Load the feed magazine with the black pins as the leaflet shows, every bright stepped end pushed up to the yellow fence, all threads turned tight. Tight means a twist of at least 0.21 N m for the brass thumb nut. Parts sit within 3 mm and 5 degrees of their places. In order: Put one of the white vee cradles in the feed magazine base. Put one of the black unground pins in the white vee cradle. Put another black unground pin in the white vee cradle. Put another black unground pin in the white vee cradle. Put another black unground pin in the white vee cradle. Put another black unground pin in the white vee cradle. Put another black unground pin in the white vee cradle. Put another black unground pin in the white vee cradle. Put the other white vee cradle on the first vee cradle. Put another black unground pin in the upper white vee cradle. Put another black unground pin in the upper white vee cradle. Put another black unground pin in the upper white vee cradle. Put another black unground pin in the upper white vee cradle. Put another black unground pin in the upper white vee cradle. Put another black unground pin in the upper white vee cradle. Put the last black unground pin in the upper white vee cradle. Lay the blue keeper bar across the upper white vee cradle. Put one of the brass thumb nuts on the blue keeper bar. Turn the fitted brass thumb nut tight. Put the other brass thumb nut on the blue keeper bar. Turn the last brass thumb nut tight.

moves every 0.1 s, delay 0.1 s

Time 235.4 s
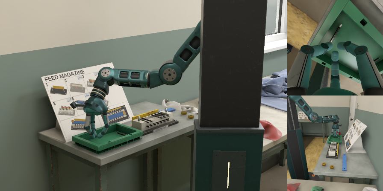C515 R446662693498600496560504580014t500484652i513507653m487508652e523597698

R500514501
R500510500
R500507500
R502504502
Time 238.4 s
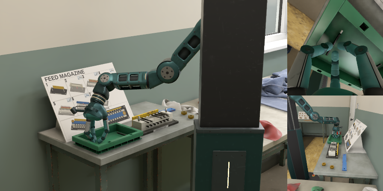C515 R446668695498600496560504580014t500484652i513507653m487508652e521595699

R500504500
R501503500
hold
hold
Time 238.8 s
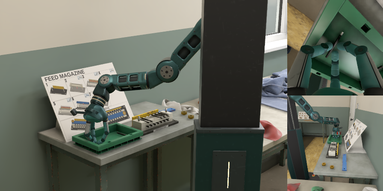C515 R446669695497600497560504580013t500484652i512507652m487508652e520595699

Ri499500500
Rt500504498i496497498m504498498
Rt500507497i492495496m508495496
R501503500t500507497i492495496m509495496
Rt500502499i497498498m503498498
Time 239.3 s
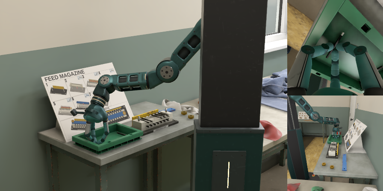C515 R446670696497600497560504580006t500488651i509505650m490506650e520595699

Rt500502499i498499499m502499499
hold
hold
R500500499
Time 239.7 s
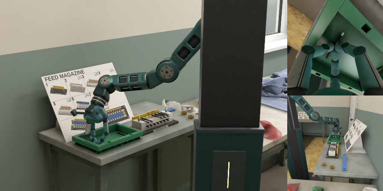C515 R446670696497600496560505580003t500488651i507504650m492505649e520595699

R500498500
R500493500
R500487500
R501480500
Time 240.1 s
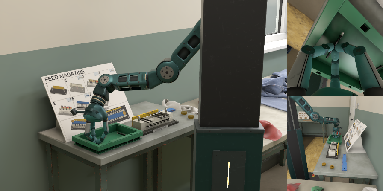C515 R446668696497600496560504580003t500488651i507504650m492505650e521595699

R501477500
R500481500
R500487500
R500493500
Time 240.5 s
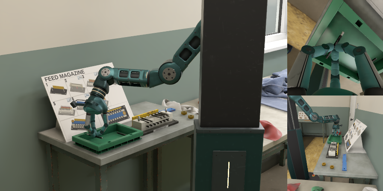C515 R446660695497600496560504580003t500488651i507504650m492505650e523597699

hold
hold
R502497502500501500500
R505493505
R511489511
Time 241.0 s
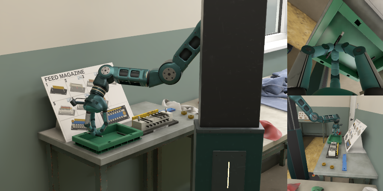C515 R446659696497600496561504579003t500488651i507504650m492505650e523597699

R517485517500501500500
R524483524
R530482530500502499500
R535485534500503499500
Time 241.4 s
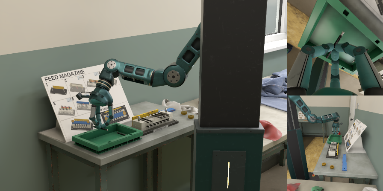C515 R453653702497600496562505579003t500488651i507504650m492505650e529600700

R539488537500503499500
R541493538500502499500
R542496539501502499500
R543499538501503498500
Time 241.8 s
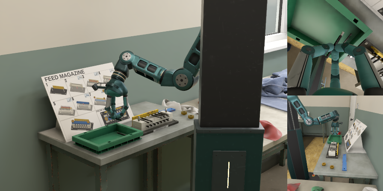C515 R468648717497600497565505576003t500488651i507504650m492505650e539605704

R543500538501503498500
R543500538501503499500
R543501538502502499500
R542501538502502499500
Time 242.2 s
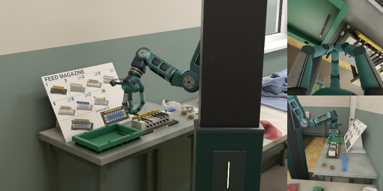C515 R486647732498600498568503574003t500488651i507504650m492505650e549608707

R539503537502502499500
R534508533502502499500
R528513528502502499500
R519518522
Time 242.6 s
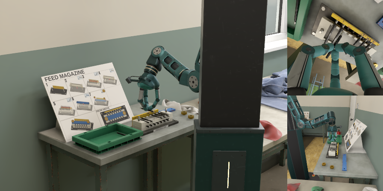C515 R502649747498600500570501572003t500488651i507504650m492505650e555608710

R512520516500501499500
R505519510499500498500
R502516506
R499511504
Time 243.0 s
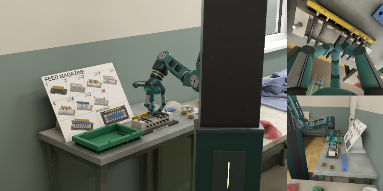C515 R508657754499600500571500571003t500488651i507504650m492505650e556608712

R498507502
R498503502
R499501501
R499499501
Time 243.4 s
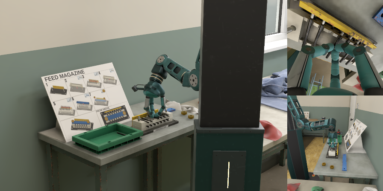C515 R507660756500600500571500571003t500488651i507504650m492505650e556608713

R499500501
hold
hold
hold
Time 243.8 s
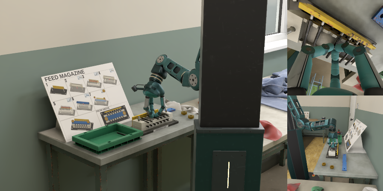C515 R507660756500600500571500571003t500488651i507504650m492505650e555608714

Rt500501500i500500499m499500500
Rt500493501i508505502m492505502
Rt500484502i517510503m484509503
Rt500482501i518510502m483510502
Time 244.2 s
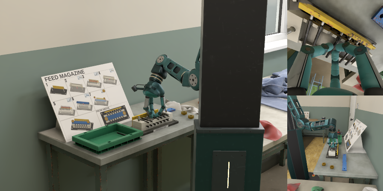C515 R507660756500600500571500571012t500484651i511507651m488507651e555608714

R500500500i515508502m486508502
Rt500495500i513507502m488507502
Ri511506502m489506502
Ri511506502m490506502
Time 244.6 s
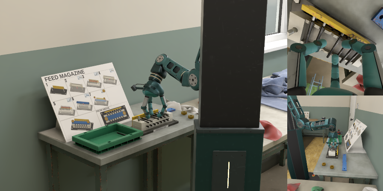C515 R506659756500600500570500571040t500469652i523513651m477513651e555607714

R503502502i510506502m490506502
R503501502
R503496501i509505502
R502489501500501500500i508504503
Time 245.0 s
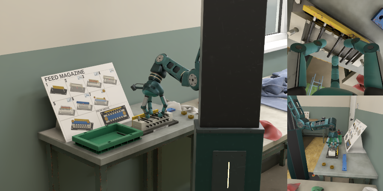C515 R506659755500600500570500571047t500468652i528516651m472516652e555607714

R499480497501500501500m495503502
R493474489501500502500i498499500m502499500
R485475477i494496499m505497499
R477481467i493496499m506497499
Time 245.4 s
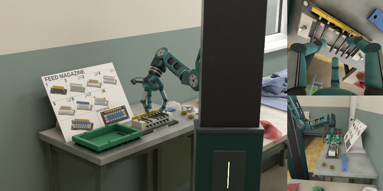C515 R505650753498600502571500570054t500468652i533519654m468519653e555608712

R471489460499499499500
R468497456498499498500
R469505457
R473514462
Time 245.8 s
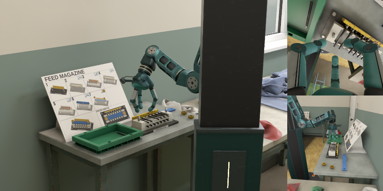C515 R493647736500600500570500571047t500468652i527516653m472516652e552609707

R480521470
R487525480
R493523489
R496517495
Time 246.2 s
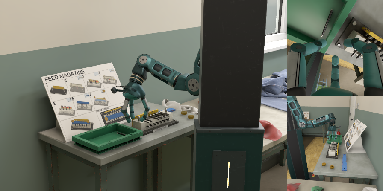C515 R485655725501600500570500571047t500468652i527516653m472516652e551609702

R499509498
R500503500
R500501500500499500500
R500500500
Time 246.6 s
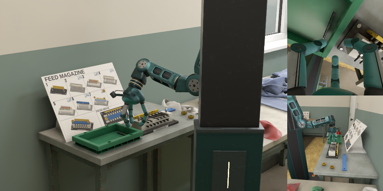C515 R484659725500600500570500571047t500468652i527516653m472516652e552610701

hold
R500501500
R500504500
R500510500
R500515500
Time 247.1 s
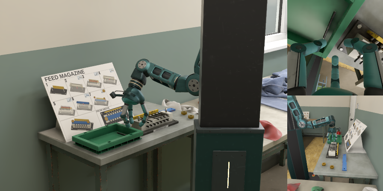C515 R484659724500600500570500572047t500468652i527516653m472516652e552609702

R500516500
R500512500
R501508500
hold
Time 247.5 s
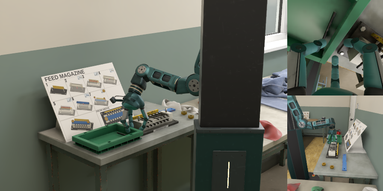C515 R484665724500600500570500572047t500468652i527516653m472516652e552610701

hold
hold
Rt500506500i494497500m505497500
Rt500511500i489494500m510494500
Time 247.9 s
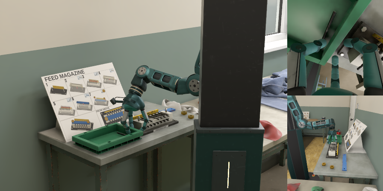C515 R485666724500600500570500572046t500469652i527516653m473516652e552610701

Rt500512500i489494500m510494500
Rt500505500i494497499m505497500
Rt500501500m502499500
Rt500507497i490494495m509495496
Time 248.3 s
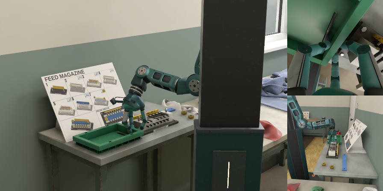C515 R485666724500600500570500572025t500479653i518510653m482511653e552610701

Rt500515493i482490490m517490490
Rt500518491i479488488m520488488
Ri484491490m514492491
Rt500516492i487492492m511493494
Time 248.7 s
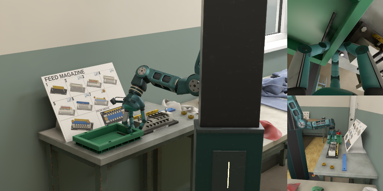C515 R485666725500600500570500572015t500479653i512507650m488507649e552610701

Ri489493493m508494495
Ri490493494m508494495
Ri491492494m507494495
R497500497i491492494m507493495
R491499490i491491494m507493495
R493499492i491491494m507492495
R502500502i491491494m507492495
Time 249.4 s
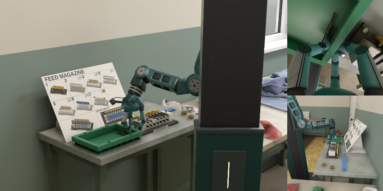C515 R483666723500600500570500572015t500479652i512507650m488507650e552610701

R508500510t500517492i491490494m507492495
Ri491490494m506491495
Ri492490494m506491495
R501500500i492489494m506491496
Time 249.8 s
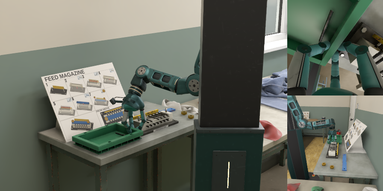C515 R484666725500600500570500572015t500479652i512507650m488507650e552610701

Ri493489494m505491496
Ri493489494m505491496
Ri493489494m505491495
Ri494489495m504491496
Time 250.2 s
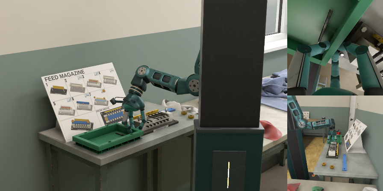C515 R484666724500600500570500572015t500479652i512507650m488507650e552610701

Ri494489495m504491496
R497499497i494489494m504490496
R492499490t500517491i494489494m503490496
Ri495489494m503490496
R502500502t500518491i494488495m503490496
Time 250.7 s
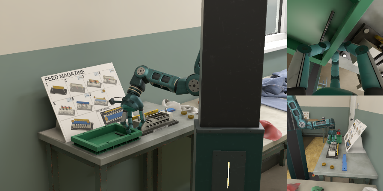C515 R483666722500600500570500572016t500479652i512507650m488507650e552610701

R508500510t500521489i492487493m506488495
Rt500524487i490485492m508487494
Rt500522488i490485492m508487494
Ri490485492m507487494
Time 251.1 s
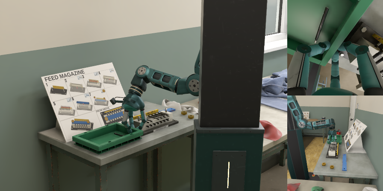C515 R484666725500600500570500572015t500479652i512507650m488507650e552610701

Ri491485492m506487493
Rt500521489i492485493m506487494
Ri493485493m505487495
Rt500519491i482490488m516491490
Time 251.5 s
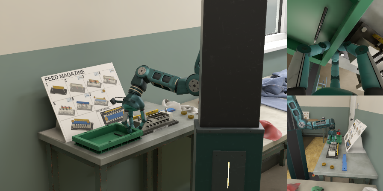C515 R484666724500600500570500572015t500479652i512507650m488507649e552610701

hold
Rt500510496i491495495m508495495
Rt500500499i501500500m499500500
Rt500500499i502501500m498501500
Rt500500499i502501500m498501500
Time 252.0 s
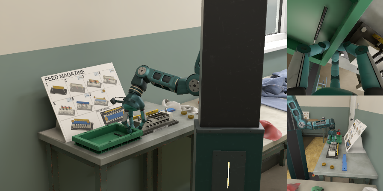C515 R484666724500600500570500572016t500477652i511506650m489507649e552610701

Rt500499499i502501500m498501500
Ri503502500m497502500
Rt500497500i504502500m496502500
hold
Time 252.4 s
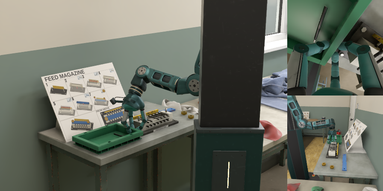C515 R484666724500600500570500572022t500475652i514508650m485508649e552610701

Rt500499500i504503501m496502501
Ri505503502m496502502
R500499500t500501500m496503502
R500497500t500500501i504502501m496502502
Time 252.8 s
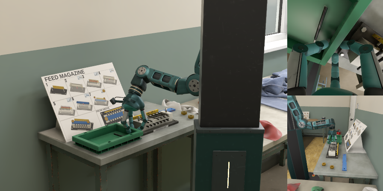C515 R484666724500600500570500572031t500474652i520511651m481511651e552610701

R500494500
R501490500
R501488500
R500487500
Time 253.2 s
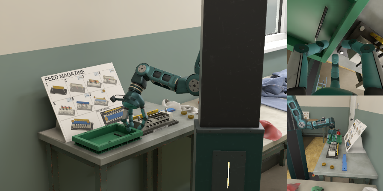C515 R484663724500600500570500572035t500474653i522513652m478513652e552610701

R500488501
R500491500
R500495500
hold
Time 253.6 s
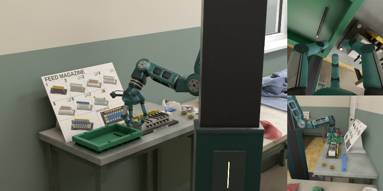C515 R484659725500600500570500572035t500474653i522513652m478513652e552610702

hold
hold
R500496500t500506500i496498500m504497500
R499491500t500511500i491495500m509495500
R494486498t500504499i496498499m504497499
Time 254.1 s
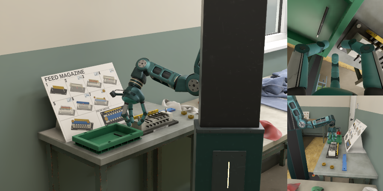C515 R484657725500600500570500572030t500477653i521512652m480512652e551609702

R488485495499499501500t500511495i486492494m514492493
R481491492498497502500t500503500i498499500m503498500
R477501490498496502500i499500502
R477512491498497501500t500500501i499499500m501500500
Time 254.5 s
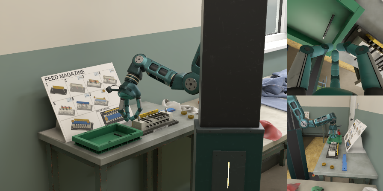C515 R479653722498600498568502574010t500486651i512507650m489506650e548608703

R481517493499497501500t500511494i485491492m514492492
R488516496499498501500t500500501i500500501m499501501
R495511498t500496502
R499505499
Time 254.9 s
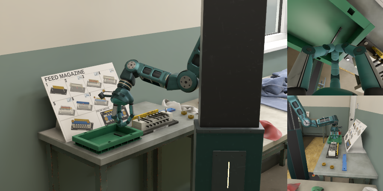C515 R472659720498600497565504576004t500488651i509505650m491505650e543606704

hold
hold
R500500500
R500501500
R500504500
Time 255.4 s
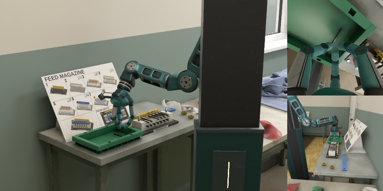C515 R472660719497600497565504576013t500484652i513507652m487507652e543606704

R500508500
R500514500
R500518500
R500517500
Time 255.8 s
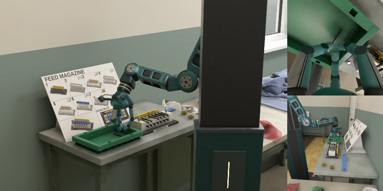C515 R472663719498600496565504576013t500484652i513507652m487507652e543606704

R500514500
R500510500
R500507500
R500504500
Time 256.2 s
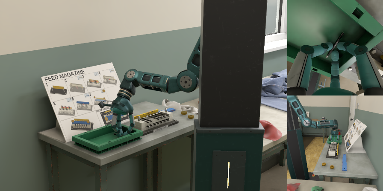C515 R472669719498600496565504576013t500484652i512507652m487507652e543606704

R500504500
Ri502501501
hold
R500504500m499501501
hold
Rt500502500i500500501m501500501
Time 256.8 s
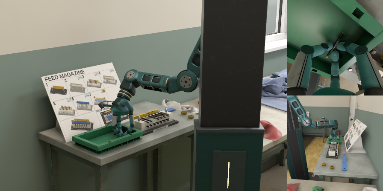C515 R472669720497600497565504576013t500484652i512507652m487507652e542606704

Rt500502499i499499499m501499499
Rt500505498i494497497m506497497
Rt500507497i491495496m509495496
Rt500505498i494496497m506497497
Rt500502499i498499499m502499499
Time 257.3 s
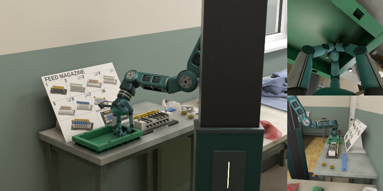C515 R471670719497600497565504576004t500488651i508505650m492505650e542606704

hold
hold
R501501500
R501499500
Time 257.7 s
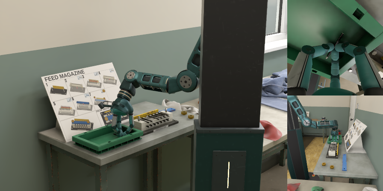C515 R471670719497600496565505576003t500488651i508504650m492505650e542606704

R501494500
R500487500
R500480500
R500477500
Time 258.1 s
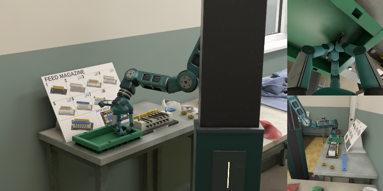C515 R472667720497600497565504576003t500488651i508504650m492505650e543606704

R500480500
R500486500
hold
R500498500
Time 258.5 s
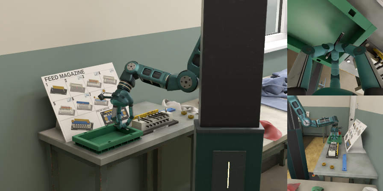C515 R472660720497600497565504576003t500488651i508504650m492505650e543606704

hold
hold
R502497501504497502500
R503493502508492505500
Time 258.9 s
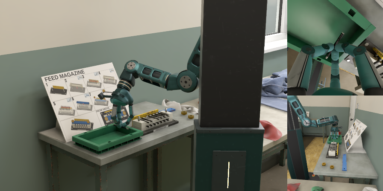C515 R472659720497600497565504576003t500488651i508504650m492505650e543606704

R506489504513486507500
R509486506517482507500
R511484507520477507500
R512485509523473506500
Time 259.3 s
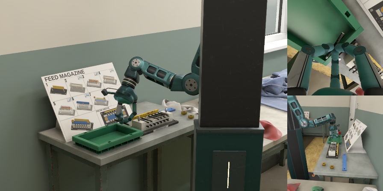C515 R474654722486598515548493588003t500488651i508504650m492505650e548609701

R512488510524469504500
R512492510525467501500
R512494509526465500500
R513495510526463498500
